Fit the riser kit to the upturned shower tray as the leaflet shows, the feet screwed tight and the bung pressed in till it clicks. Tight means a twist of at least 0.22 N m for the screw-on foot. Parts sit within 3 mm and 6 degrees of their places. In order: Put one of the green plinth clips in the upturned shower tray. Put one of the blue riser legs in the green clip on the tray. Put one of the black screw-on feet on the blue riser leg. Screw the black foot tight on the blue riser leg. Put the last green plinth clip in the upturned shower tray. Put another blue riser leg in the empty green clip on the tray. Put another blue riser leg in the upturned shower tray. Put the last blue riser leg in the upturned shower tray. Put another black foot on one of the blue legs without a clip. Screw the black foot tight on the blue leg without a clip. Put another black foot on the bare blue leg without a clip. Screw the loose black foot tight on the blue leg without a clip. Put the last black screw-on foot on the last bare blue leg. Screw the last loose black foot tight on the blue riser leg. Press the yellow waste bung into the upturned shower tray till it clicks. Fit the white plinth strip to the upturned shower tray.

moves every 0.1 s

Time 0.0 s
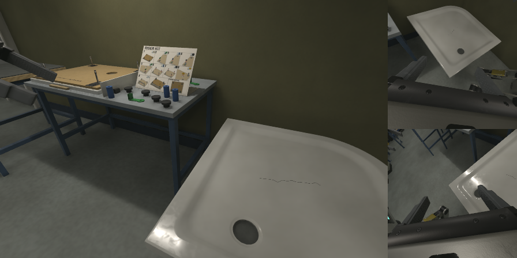C529 R563530292437558551573522565110e630535210 L433526328573561530535505407110e379541259 E500530

hold
R500498500 L500498500
R500492500e500492500 L500492500e500492500
R500484500e500483500 L500484500e500483500
R500477500e500478500 L500477500e500478500
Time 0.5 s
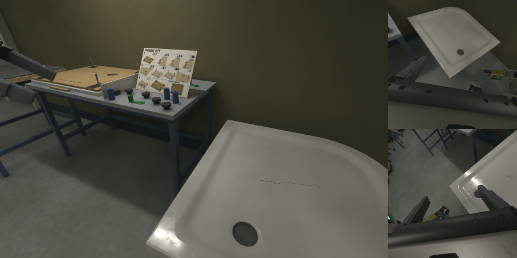C529 R563529292437558551573522565110e630536211 L433526328573561530535505407110e380542260 E500530

R500475500e501479504 L500475500e501478503
R500479500e501482503 L500479500e501481502
R500479500e500481501 L500479500e501480501
R500479500e500478499 L500479500e500478499
R500478500e500477499 L500478500e500477499
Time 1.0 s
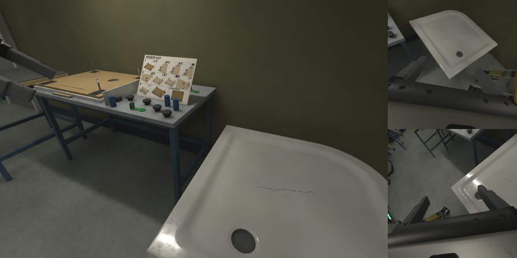C529 R563528292437558551573522565110e630536212 L433525328573562530535504407110e380542260 E500530

R500479500e500477499 L500478500e500478499
R500482500e499478496 L500482500e499479498
R500489500e499483495 L500490500e498486496
hold
hold
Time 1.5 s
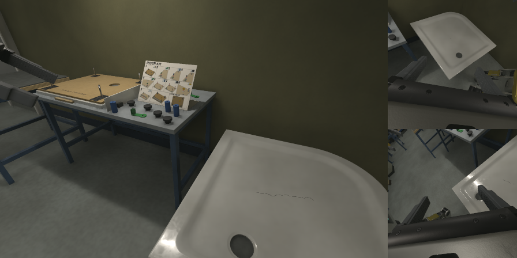C529 R563531292437558551573522565110e630535210 L433527328573561531535505407110e379542259 E500530

hold
hold
hold
B500500502
B500500508
B500500517
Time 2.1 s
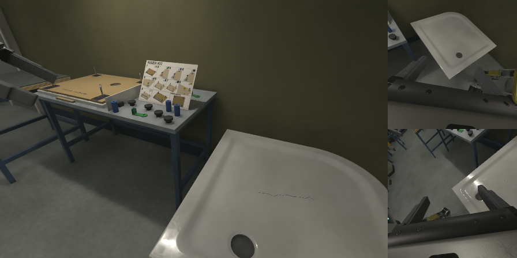C529 R563530292437558551573522565110e630535210 L433527328573561530535505407110e379542259 E500530

B500500527
B500500537
L499499499 B500500546
R499500501 B500500554
B500500560
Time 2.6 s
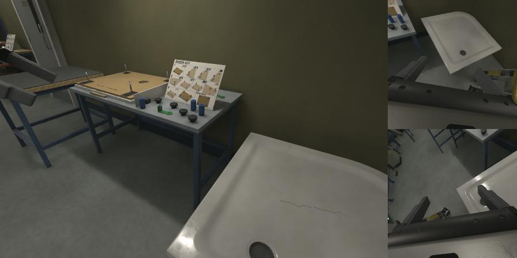C529 R563530292437558551573522565110e630535211 L432527327573561530535505407110e379542259 E500530

B500500566
B500500572
L499500500 B500500576
B500500578
B500500579
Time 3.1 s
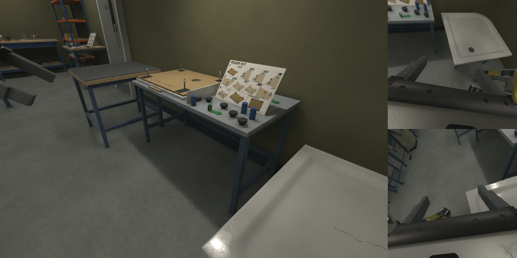C529 R563530292437558551573522565110e630535211 L432527327573561531535505407110e379542259 E500530

B500500580
B500500580
B500500577
B500500573
B500500569
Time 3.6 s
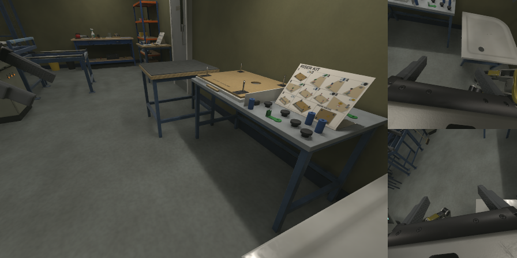C529 R563530292437558551573522565110e630535211 L432527327573561531535505407110e379542259 E500530

B500500564
B500500557
L501500500 B500500549
B500500541
B500500532
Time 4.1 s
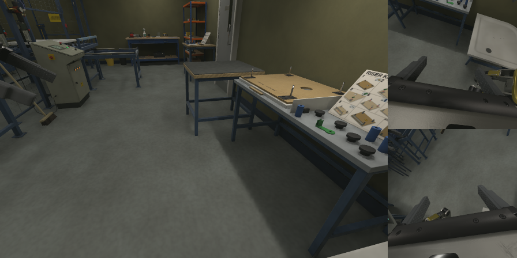C529 R563530292437558551573522565110e630535211 L432527327573561531535505407110e379542259 E500530

B500500523
R501500499 L501500500 B500500513
L501500501
hold
hold
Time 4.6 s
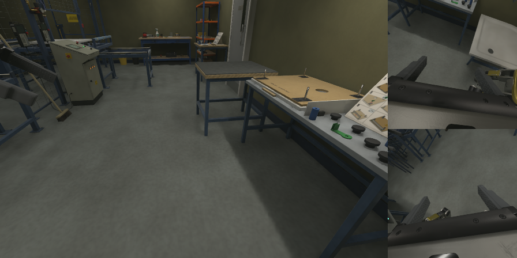C529 R563530292437558551573522565110e630535210 L433527328573561530535504407110e380542259 E500530

hold
hold
B501500500
B504500499
B508500498
B512500497
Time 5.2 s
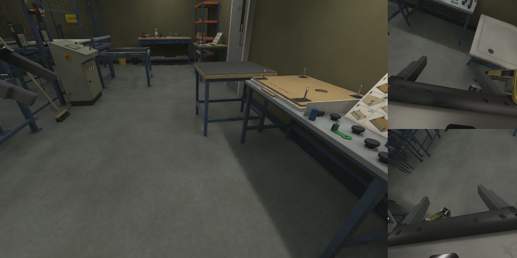C529 R563530292437558551573522565110e630535210 L433527328573561530535505407110e380542259 E500530

B515500496
B518500496
B522500495
B525500494
B528500493
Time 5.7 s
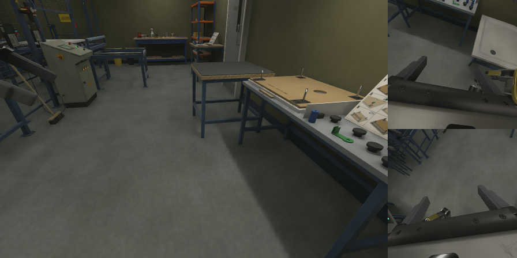C529 R563530292437558551573522565110e630535210 L433527328573561530535505407110e380542259 E500530

B532500492
B535499491
B538499491
B541500490
B544500489
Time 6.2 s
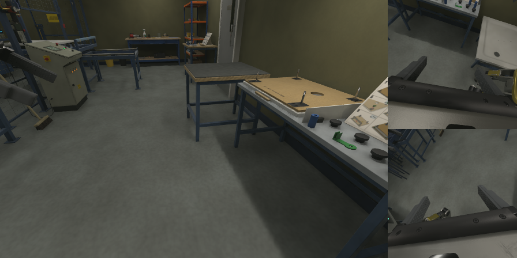C529 R563530292437558551573522565110e630535209 L433527328573561531535505407110e379542256 E500530

B547500489
B550499488
B552499487
B554499487
B557499486
